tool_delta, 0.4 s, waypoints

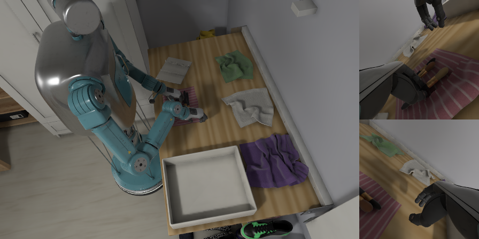R -27 1053 670, -3 99 13, 99 1 14, 31, tips 15 24 124, 22 70 125, 4 70 125. L -132 1119 829, 9 100 1, -99 9 -5, 10, tips 15 -33 124, 21 -57 125, 4 -58 125. Base. Camera 1915, -9 84 54, 99 11 0

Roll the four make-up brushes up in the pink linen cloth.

R500500500500500500499t500500500i500500500m500501500 L500500492500500501490t501491498i500507498m500503498 B500499500
